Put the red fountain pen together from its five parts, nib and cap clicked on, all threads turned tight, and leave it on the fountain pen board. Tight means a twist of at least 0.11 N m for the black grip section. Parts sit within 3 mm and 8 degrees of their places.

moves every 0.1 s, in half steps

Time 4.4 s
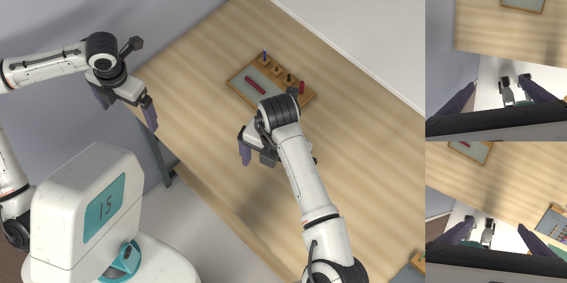C563 R515786373500600500587500450128e534733302 L430796419500600500587500450128e357742405

hold
B500500497
B500500488
B500500476
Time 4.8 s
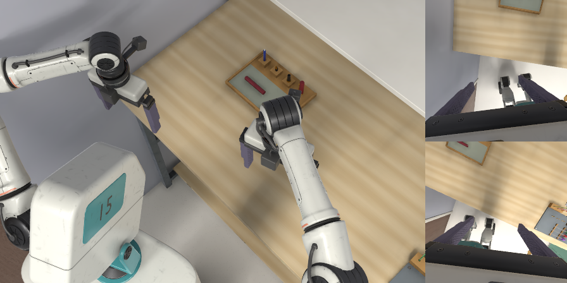C563 R516786370500600500585500448128e534733300 L432796419500600500586500448128e358742406

R502500499 B500500465
L502500499 B500500455
B500500446
R502500499 L503500500 B500500438
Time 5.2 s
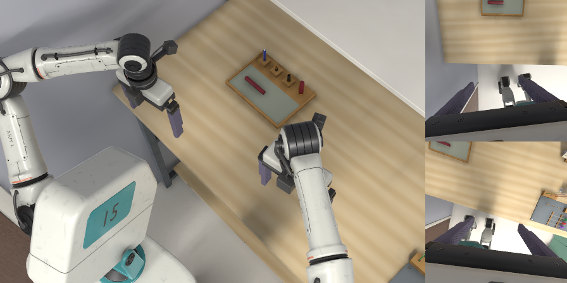C563 R523786359500600500578500438128e532733285 L446796417500600500579500438128e372742414

B500500432
R500500497 B500500427
B500500424
B500500424
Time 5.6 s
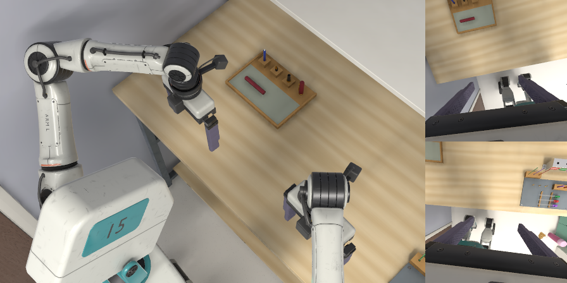C563 R533786332500600500560500420128e524734262 L473796408500600500560500420128e397742423

B500500425
B500500428
B500500432
B500500438
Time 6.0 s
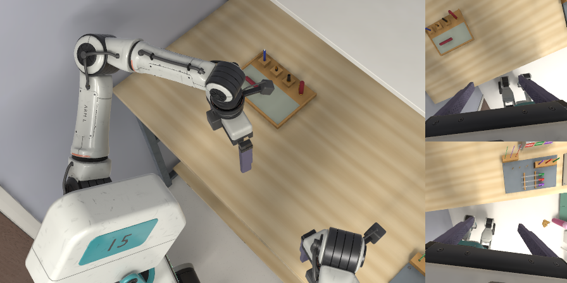C563 R535786308500600500541500409128e511734241 L493796395500600500542500409128e424742427

B500500446
B500500456
R500500503 B500500466
L498500501 B500500477
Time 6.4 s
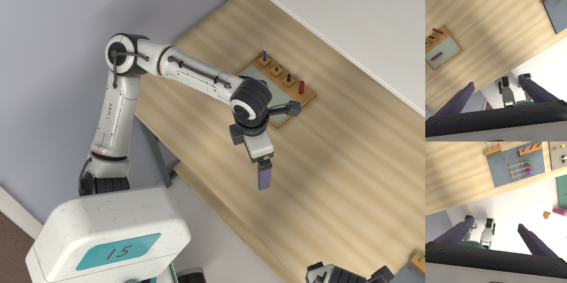C563 R534786294500600500529500404128e501734230 L504796386500600500530500405128e440742426

B500500489
R500500503 L498500501
L498500501
hold
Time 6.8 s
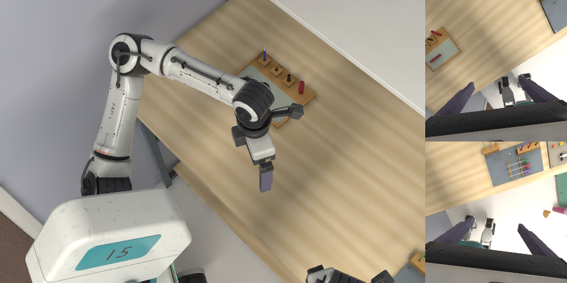C563 R534786294500600500528500404128e499733229 L504796386500600500529500404128e442742426

hold
R500500503502500499460 L500502503500500500460
R498502514506498498460 L499508516500506500460
R496504528515496496460 L497518532500512500460
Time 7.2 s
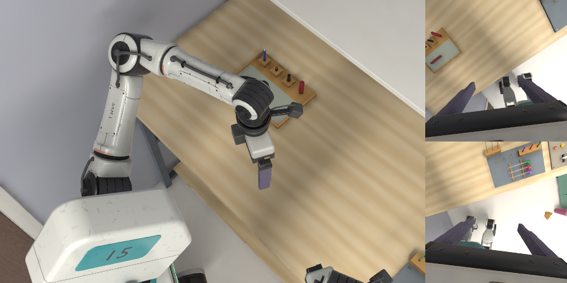C563 R534786296501600504529503405116e499734228 L504797388500600500526500403112e442743427

R494508548526494495460 L496532554500520500460
R491510564535490493460 L496544574502528499460
R490512576538488491460e503520470 L496550586503532500460e469546539
R488510580541488491460e501520469 L495552592503534500460e467546536
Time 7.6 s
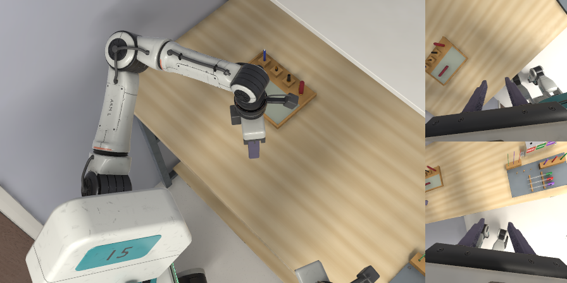C563 R532789310506595530537525411056e500737223 L503807405500600501505501400041e437752435

R486508581543488490469 L493554593502534499478e467550536
R486508581544488489500 L493556593502534499500e469552531
R486508581544488489500 L494554595504534499500e469548526
R487506578544488492500 L494554595504536499500e470544520
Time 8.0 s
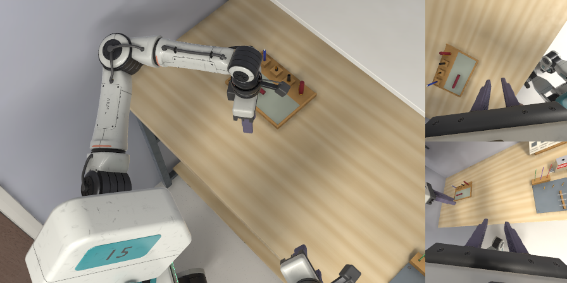C563 R529790328508580559548549427038e502743217 L501819426501600502478502402030e429764442

R487504578544488492500 L494554595503536500500e472540516
R487504578543488490500 L494554595503534500500e477536513
R487504578544488489500 L496554594503536498500e479534511
R485504577546488490500 L496554594503536498500e484530509
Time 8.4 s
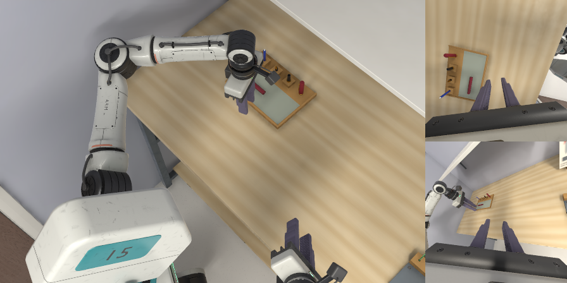C563 R525791346507556583558566451036e507750215 L500832447502600502453503412030e424772445

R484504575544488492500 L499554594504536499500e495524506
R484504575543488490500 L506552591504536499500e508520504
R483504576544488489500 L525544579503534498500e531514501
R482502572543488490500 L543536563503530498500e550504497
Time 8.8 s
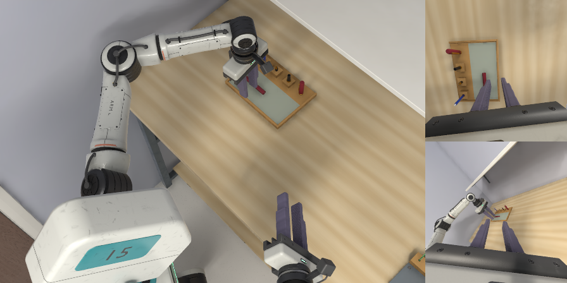C563 R522792360502529596565572477036e514753223 L502842464503600503434504425030e426777446

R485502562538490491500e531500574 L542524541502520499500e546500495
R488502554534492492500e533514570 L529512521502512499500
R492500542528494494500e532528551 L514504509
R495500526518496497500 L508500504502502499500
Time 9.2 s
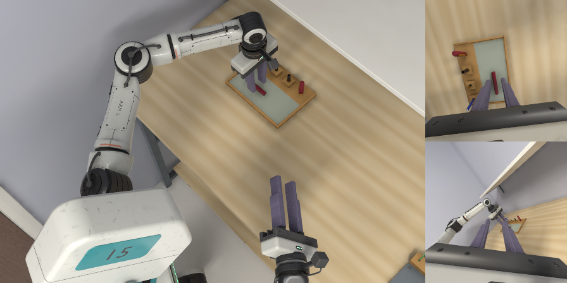C563 R519792373496502600570571501036e522756237 L508845470504600503426505433030e434777445

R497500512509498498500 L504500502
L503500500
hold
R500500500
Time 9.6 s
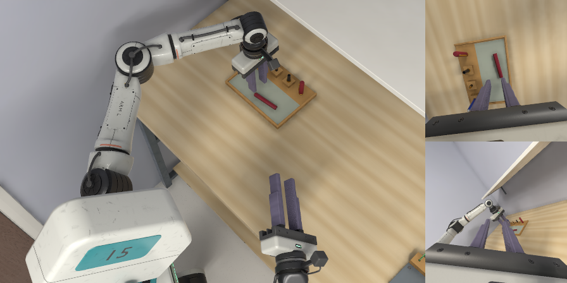C563 R518792374495500600571571503036e523758239 L508845470504600503426505433030e434777445

hold
hold
L509502486500496500500
L520504470500492500500
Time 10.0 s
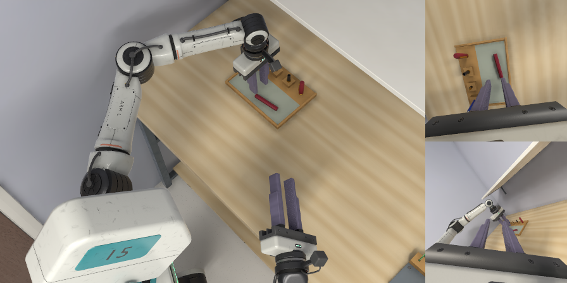C563 R518792374496500600571571503036e523758239 L510846468504600503427505432030e435777445

L529504455500488500500
L531506449500486500500
L525510461500488500500
L516512475500492500500
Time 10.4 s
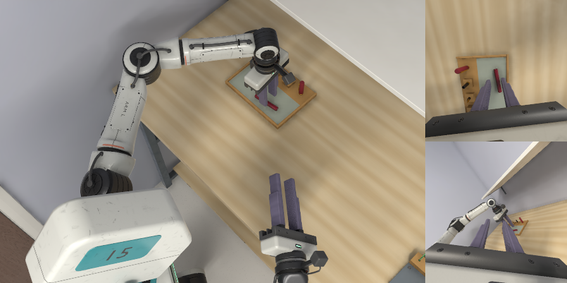C563 R518792374496500600571571503036e523758239 L516848459503600504434505425030e439776444

L509516488
L503518498
L501520502
L500518500
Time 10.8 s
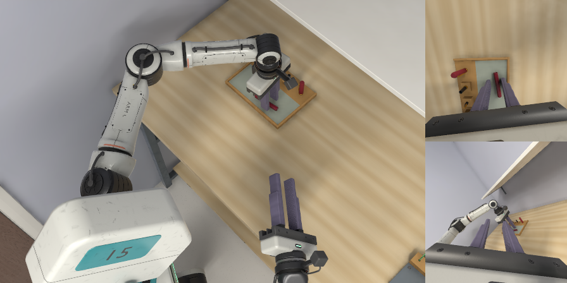C563 R518792374496500600571571503036e523758239 L516852458503600504434505425030e440777443

L500510500
hold
hold
L500500500500500500470
hold
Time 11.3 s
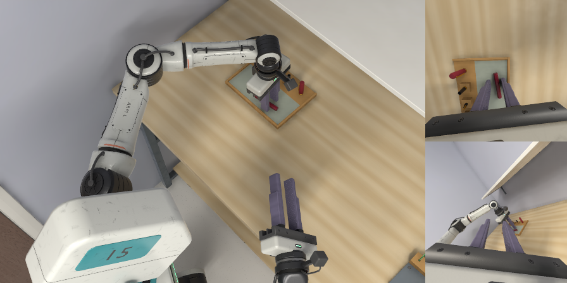C563 R518792374496500600571571503036e523758239 L516852458503600504434505425027e440778444

hold
hold
hold
hold
L498484497500498500500e496486498
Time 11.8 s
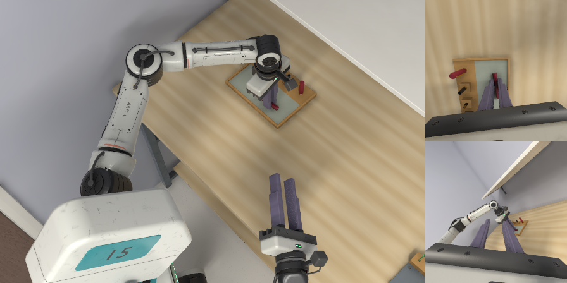C563 R518792374496500600571571503036e523758239 L516852458503600504435505424012e440778444

L493468490496492498500
L480466477489478496500
L466476466482464493500
L466476458481456492500
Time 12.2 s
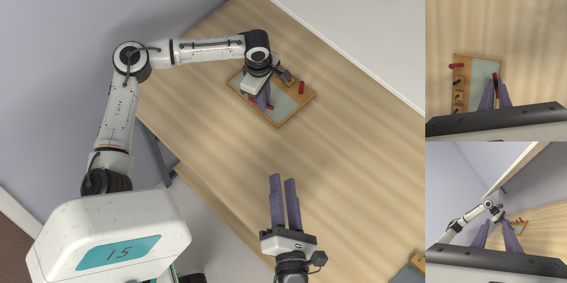C563 R518792374495500600571571503036e523758239 L511845453508600496451501413012e433776445

L469472453480454490500
L478466451478454491500
L488464451478454491500
L501460452478454491500
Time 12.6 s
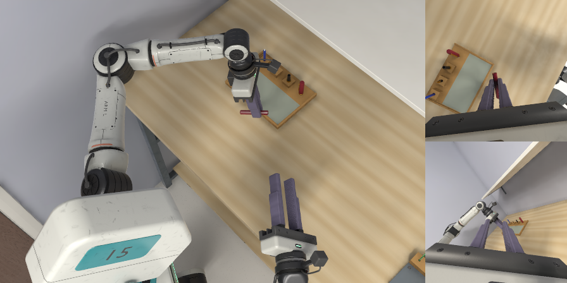C563 R518792374495500600571571503036e523758239 L507839443517598487481491402012e421780447

L507456450478454491500
L510454450478454491500
L512456450478454491500
L512456450478454491500
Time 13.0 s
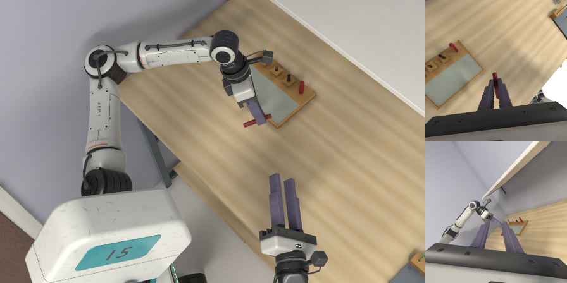C563 R518792374495500600571571503036e523758239 L510828431532593480518473405012e415781447

L512454453480454490500
L512454453480454490500
L512454453477452490500
L510456454477452490500
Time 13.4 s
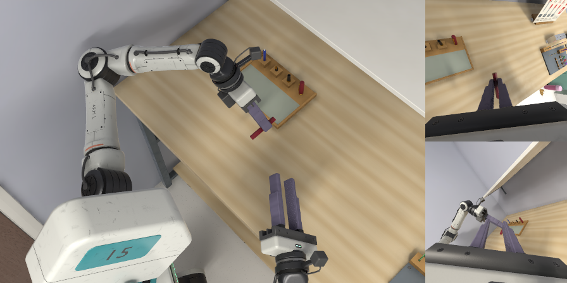C563 R518792374495500600571571503036e523758239 L512819422545587480544459420012e411783446

L510454454478454491500
L510454454478454491500e493488498
L510456454480454490500
L512454456480454490500
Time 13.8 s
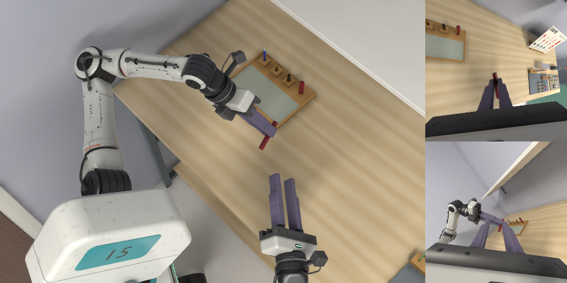C563 R518792374495500600571571503036e523758239 L515807410559579487566443451012e410781446

L510454457478454491500
L510454457478454491500
L508456458480454490500
L509458456480454490500
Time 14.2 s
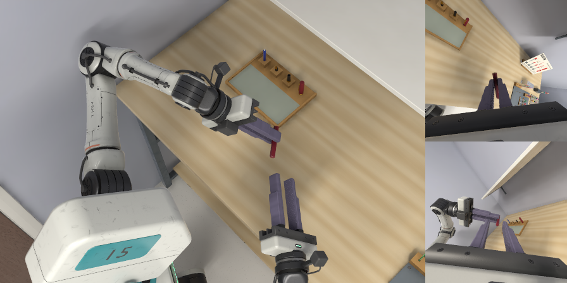C563 R518792374496500600571571503036e523758239 L517797401568573497572433486012e414774445

L507462457481458492500e527444487
L505476461488474494500
L503490468
L501498479497498500500
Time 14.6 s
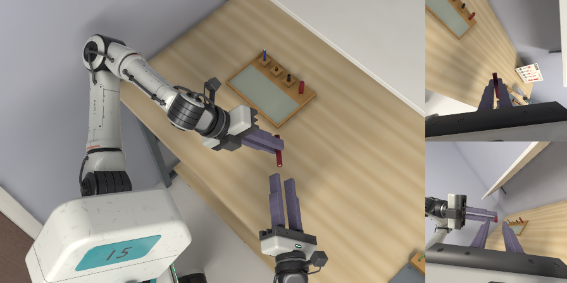C563 R518792374496500600571571503036e523758239 L518792393570571503571429502012e420765443

L500500490
hold
hold
L502500499
hold
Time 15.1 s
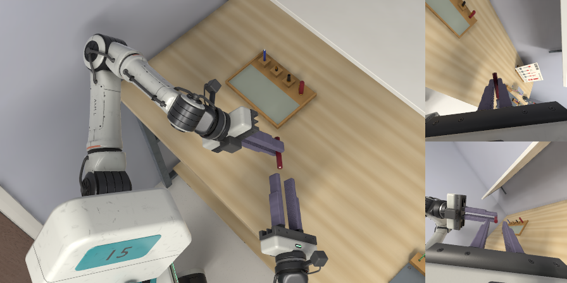C563 R518792374496500600571571503036e523758239 L518792392570571503571430503012e421764442

L500500500
hold
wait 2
R498500517
R497502535
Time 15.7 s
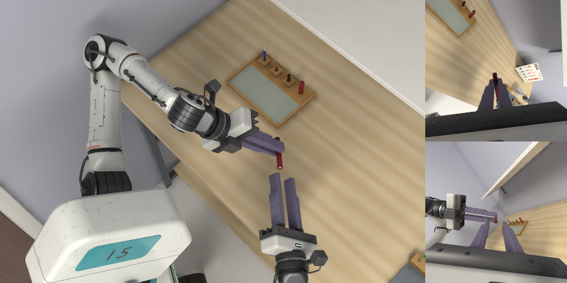C563 R518792375495500600571571503036e523758241 L518792392570571503571430503012e421764442

R497502545
R498500547
R499498541
R500500533500502500500
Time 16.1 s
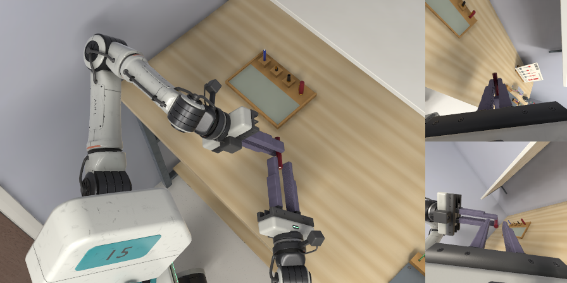C563 R518792385495500600571571503036e524758251 L518792392570571503571430503012e421764442

R499500518
hold
hold
R502500499500500500464
hold
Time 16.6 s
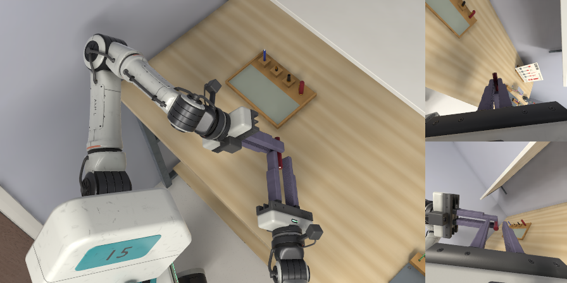C563 R518792388496500600571571503036e524757254 L518792392570571503571430503012e421764442

R500500500
hold
hold
hold
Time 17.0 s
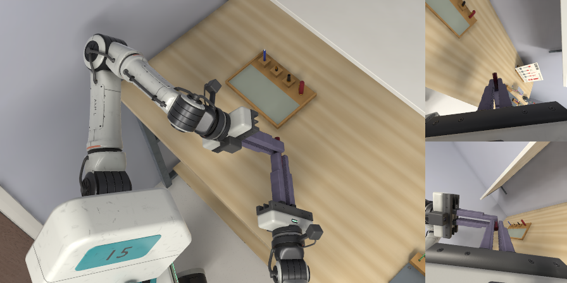C563 R518792388496500600571571503012e524757254 L518792392570571503571430503012e421764442

hold
hold
L500500500500500500515
hold
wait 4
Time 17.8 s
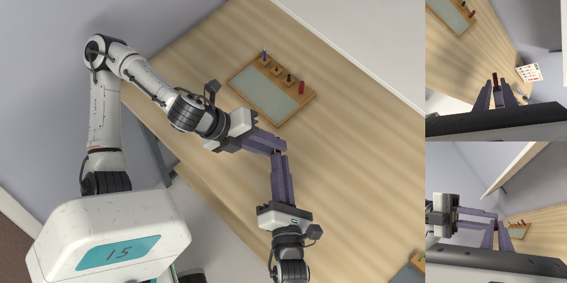C563 R518792388496500600571571503012e524757254 L518792392570571503571430503027e421764442

L499500511
L499500531
L498504557503502500500
L495512579510504503497
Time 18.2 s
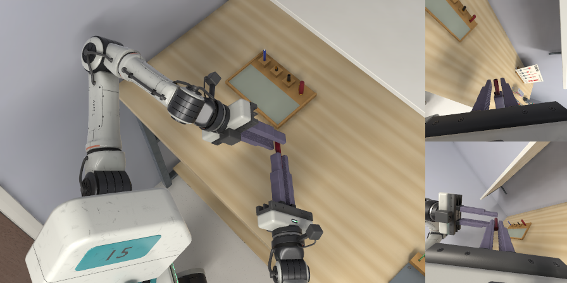C563 R518792388496500600571571503012e524757254 L518792396570571503571430502027e417769444

L490524593518508507500
L488534603528514511500
L485544609537516515500
L485546612539516515500
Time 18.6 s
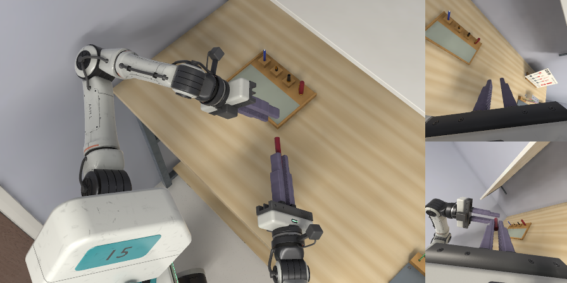C563 R518792388496500600571571503012e524757254 L515800421565575511575437481024e410779446

L488544613539518515500
L488544613538518516500
L486544614539518515500
L486542614538518514500
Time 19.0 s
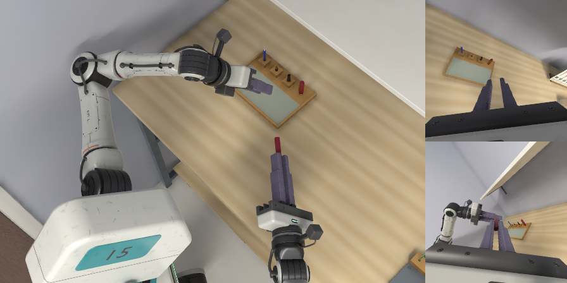C563 R518792388496500600571571503012e524757254 L512810446558577524577456455024e405787446

L487542611538518514500
L488542613539518515500
L488542613539518515500
L488540613538518514500
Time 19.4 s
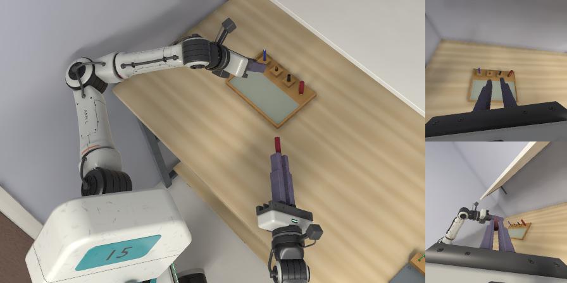C563 R518792388496500600571571503012e524757254 L509820471554575538573481435024e401792445

L495542602534516512500
L510546586524510509500
L519544561516506505500
L521532534
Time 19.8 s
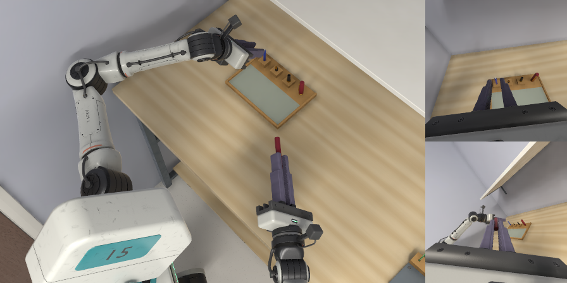C563 R518792388496500600571571503012e524757254 L509830491552571548568500426024e401792445

L517520515
L510510507
hold
L503500500
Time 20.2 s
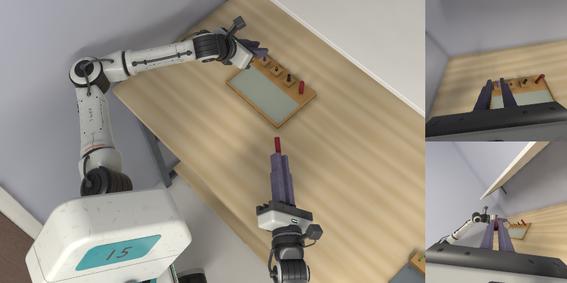C563 R518792388496500600571571503012e524757254 L512833493552570548568500426024e403791446

hold
hold
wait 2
L509510506
L517520512
